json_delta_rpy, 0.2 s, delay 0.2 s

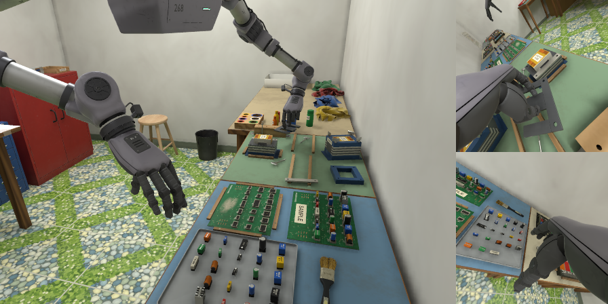R 219 -351 1000, 0 0 -100, 100 0 0, 96, tips 15 -12 123, 26 105 124, 5 106 125, -16 106 122, -40 102 103. L 173 553 874, -2 1 -100, -3 100 1, 10, tips 14 -30 123, 22 -64 125, 5 -45 64, -12 -43 56, -28 -40 52. Base. Camera 606 -717 1316, -47 79 -40, 86 50 -2

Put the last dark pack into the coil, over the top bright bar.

{"left": {"position": {"x": -15.9, "y": -14.1, "z": 0.6}, "rotation": {"roll": 0.1, "pitch": 0.3, "yaw": -14.0}, "grip": 0.00}}
